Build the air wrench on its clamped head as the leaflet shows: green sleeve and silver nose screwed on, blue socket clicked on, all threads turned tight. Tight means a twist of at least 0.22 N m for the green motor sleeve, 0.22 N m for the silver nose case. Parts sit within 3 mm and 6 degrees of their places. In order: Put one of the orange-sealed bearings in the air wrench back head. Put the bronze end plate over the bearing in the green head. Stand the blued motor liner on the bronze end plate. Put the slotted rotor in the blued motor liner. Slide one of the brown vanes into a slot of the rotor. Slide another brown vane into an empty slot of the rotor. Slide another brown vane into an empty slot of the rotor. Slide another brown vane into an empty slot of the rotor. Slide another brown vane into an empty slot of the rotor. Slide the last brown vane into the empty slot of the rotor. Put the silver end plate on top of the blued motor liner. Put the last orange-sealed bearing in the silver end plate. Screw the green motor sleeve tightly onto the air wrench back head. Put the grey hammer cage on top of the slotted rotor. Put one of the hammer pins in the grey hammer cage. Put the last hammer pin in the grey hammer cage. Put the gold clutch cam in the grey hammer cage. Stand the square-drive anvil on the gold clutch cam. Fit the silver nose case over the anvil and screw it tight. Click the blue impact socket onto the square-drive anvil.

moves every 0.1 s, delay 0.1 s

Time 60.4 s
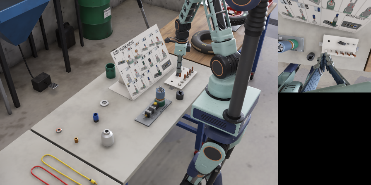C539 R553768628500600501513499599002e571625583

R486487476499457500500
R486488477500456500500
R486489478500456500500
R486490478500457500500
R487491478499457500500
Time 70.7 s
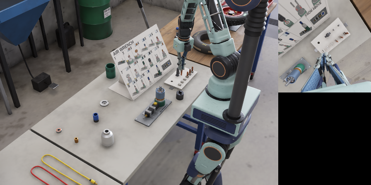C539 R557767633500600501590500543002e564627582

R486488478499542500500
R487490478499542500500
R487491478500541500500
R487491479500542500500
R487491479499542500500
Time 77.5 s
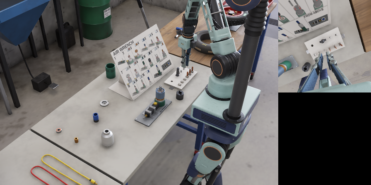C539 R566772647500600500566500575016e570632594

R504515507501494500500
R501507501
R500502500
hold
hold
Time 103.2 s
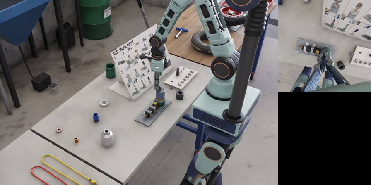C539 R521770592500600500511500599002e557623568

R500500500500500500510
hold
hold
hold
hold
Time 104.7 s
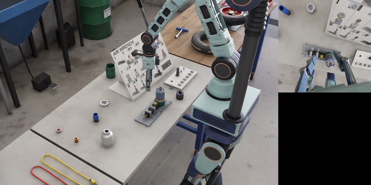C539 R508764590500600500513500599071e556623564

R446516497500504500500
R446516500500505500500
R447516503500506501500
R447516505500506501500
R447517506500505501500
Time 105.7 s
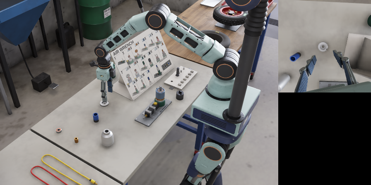C539 R452784593501600500530500595071e519658569

R490516504
R497508502
hold
hold
hold
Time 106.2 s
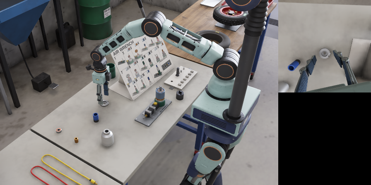C539 R448790595500600500530500595071e514668570

hold
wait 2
R500504500
R501508500
R501513499
R501515499
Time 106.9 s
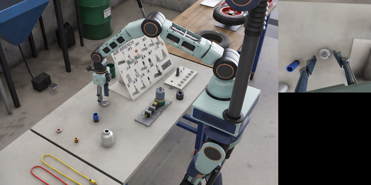C539 R448792595500600500530500595071e514668570

R500512499
R500508500
hold
hold
hold
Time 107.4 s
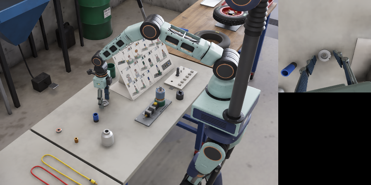C539 R448797594500600500530500595071e513672570

hold
R500500500500500500460
R500500500500500500460
R500500500500500500460
R500500500500500500460
R500500500500500500460
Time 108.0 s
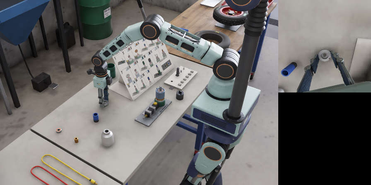C539 R448796594500600500530500595049e513671570

R500500500500500500490
R500500500500500500490
R500500500500500500490
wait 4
R500495500
R501488500
R508479499500497500500
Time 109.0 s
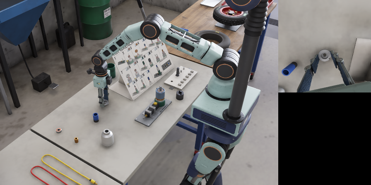C539 R448795594500600500530500595048e513671570

R518474498500492500500
R529471497500484500500
R539472496500476499500
R543474496500468499500
R544477497500462499500
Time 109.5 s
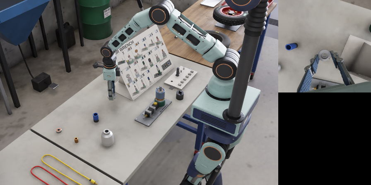C539 R463781593499600501502499600048e522654571

R542481497500460499500
R539483497499460499500
R538484498500460498500
R538485499500459499500
R538485499500460499500
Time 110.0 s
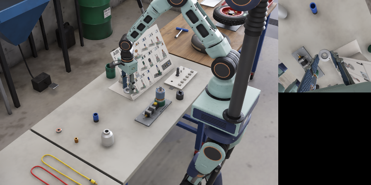C539 R485771592499600501433498574048e540637575

R539485499500460499500
R542484499500460499500
R545484500500461499500
R547485500500465499500
R548487500499470498500
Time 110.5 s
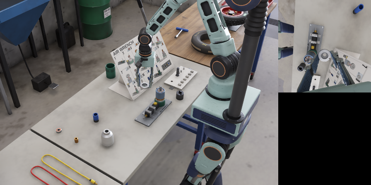C539 R507763591499600501400498509048e560626577

R542491501499479498500
R534496501500488499500
R521501500500495500500
R511504500
hold
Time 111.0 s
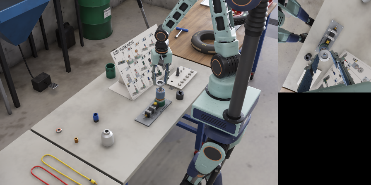C539 R525760591499600501402499482048e575619572

R501502500500500499500
hold
hold
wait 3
R500504500
R500507500
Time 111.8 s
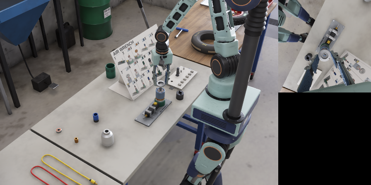C539 R526761591500600501402500481048e574620573

R500508500
R500508501
R500511500500499500500
R500514500
R499512500
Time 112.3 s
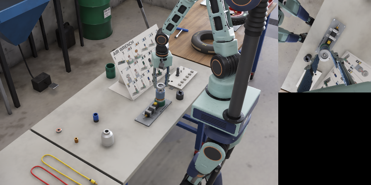C539 R526765592500600501402500481048e571622577

R500509500
R500506500e493502500
R500505500
hold
R500501500
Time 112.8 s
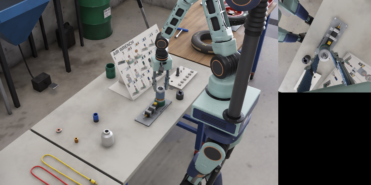C539 R526770592500600501402500481048e567624579

hold
hold
R500501500500500500512
hold
hold
hold
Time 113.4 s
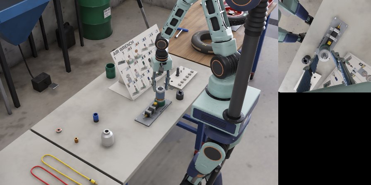C539 R526771592500600501402500481059e567624579

hold
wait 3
R500495500
R500489500
R501482500
R500477500
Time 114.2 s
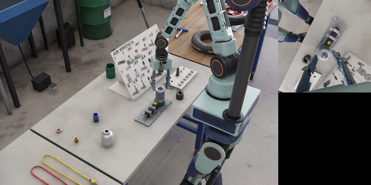C539 R526768592500600501402500481060e569623578

R500480500
R500487500
R500494500
hold
hold
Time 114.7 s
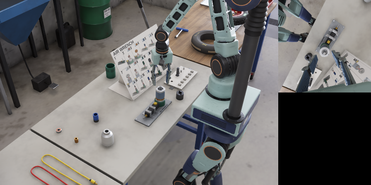C539 R526760592500600501402500481060e574619572

hold
B501501500
B503505500
B505512500
B508518500
B511523500
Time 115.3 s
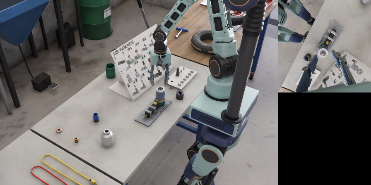C539 R524760591500600501402500481060e572619571

B514528500
B515532500
B516534500
B516535500
B516535500
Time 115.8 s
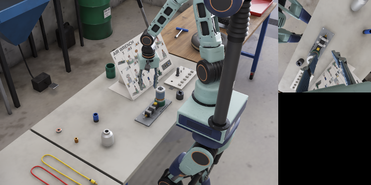C539 R507760581500600501402500481060e557619562

B516534501
B516532501
B514528500
B512524500
B509520500
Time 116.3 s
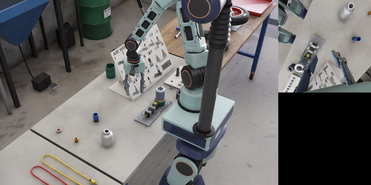C539 R490760571500600501402500481060e540619552

B506514500
B503508500
hold
hold
hold
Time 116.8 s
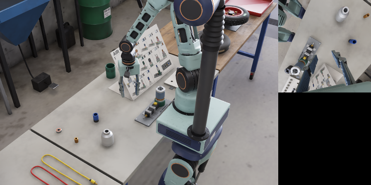C539 R486760568500600501402500481060e534619548

hold
hold
R495501499500500500490
R488502497500501500500
R477505493500502500500
R467507490500503500500
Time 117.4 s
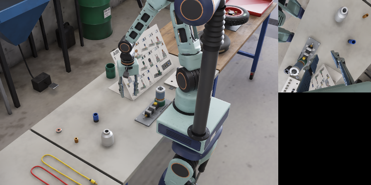C539 R483760567500600501402500481050e533620549

R459508488500505500500
R453509487500506500500
R451510486500507500500
R451510486500508501500
R452510486500509501500
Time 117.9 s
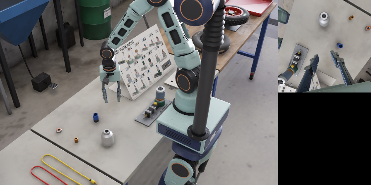C539 R461765561501600500400501491050e516628554

R451510486500509501500
R450511486501509501500
R451511486501509501500
R452511486500509501500
R451512486500509501500
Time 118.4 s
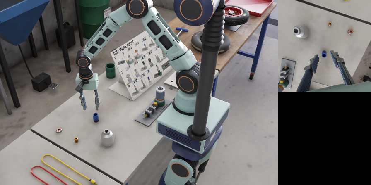C539 R434771553501600501400501508050e497640552

R451513486500509501500
R452514485500509501500
R452517486500508501500
R454520487500506501500
R462522489501505501500
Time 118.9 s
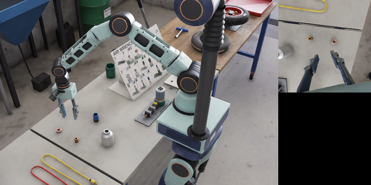C539 R408778546501600500403501524050e479658547

R471522492501504502500
R482519495
R492514499500501501500
R498507500
hold
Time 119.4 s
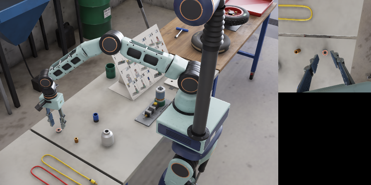C539 R395789542501600501405501530050e470674542

hold
R500500501500500501500
hold
hold
hold
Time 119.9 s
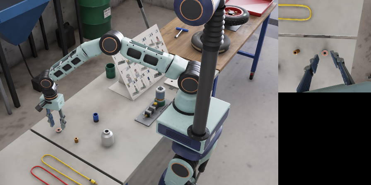C539 R395789542500600501405500530050e470674542

R500503500
R499507500
R499512500
R499513500
R499511501
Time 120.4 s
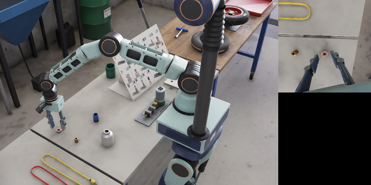C539 R394793542500600500405500530050e470676542

R499507501
R500504500
hold
hold
R500500500500500500460
R500500500500500500460
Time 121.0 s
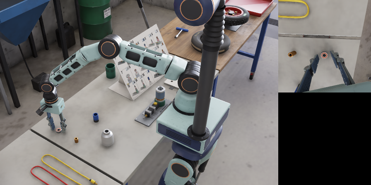C539 R394795542500600501405500530050e469679542

R500500500500500500460
R500500500500500500460
R500500500500500500470
hold
hold
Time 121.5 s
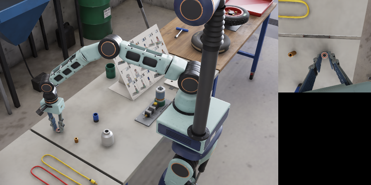C539 R394795542500600501405500530027e469679542

hold
R500494500
R502488501
R510482504
R519479507
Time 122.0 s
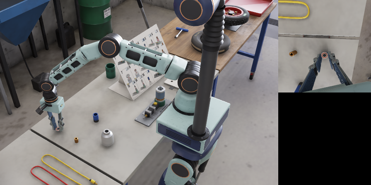C539 R394793542500600501405500530027e469677542

R531477511
R541478515
R546480518
R547483518
R548485518
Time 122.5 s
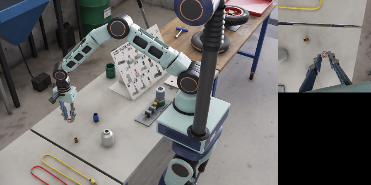C539 R412782549499600501405499530027e481656548

R549486518
R549487519
R549487519
R549488518
R549488518
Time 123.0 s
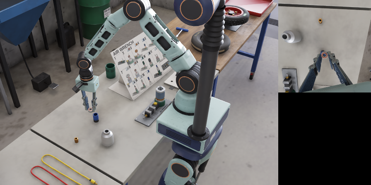C539 R438774559499600501405499530027e498639553

R549489518
R549489519
R549489519
R550489519
R549490518
